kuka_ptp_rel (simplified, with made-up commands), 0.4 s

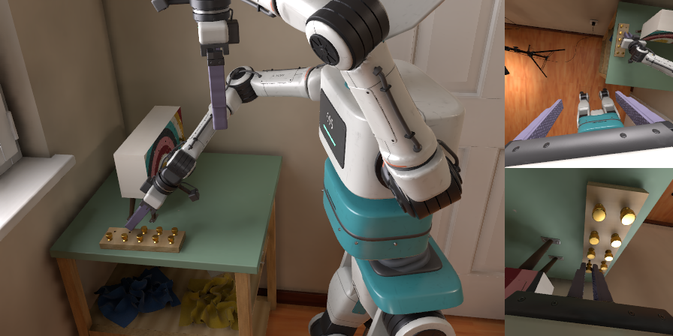R joints 79 42 -109 88 36 -53 -90, 637 -282 814, 62 -14 -77, 25 97 2, 16. L joints 152 9 -114 75 -29 99 -123, 372 28 1275, 0 0 -100, 0 -100 0, 128. Torso joints 378. Base. Camera 386 891 1630, -7 -87 -49, -99 10 -4

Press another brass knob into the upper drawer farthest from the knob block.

R: PTP_REL {A1 -0.71, A2 9.96, A3 5.07, A4 20.98, A5 -7.02, A6 -11.75, A7 25.09}
R: GRIP(0.0)
L: PTP_REL {A1 -0.08, A2 -0.06, A3 -0.03, A4 -0.10, A5 -0.02, A6 0.01, A7 -0.05}
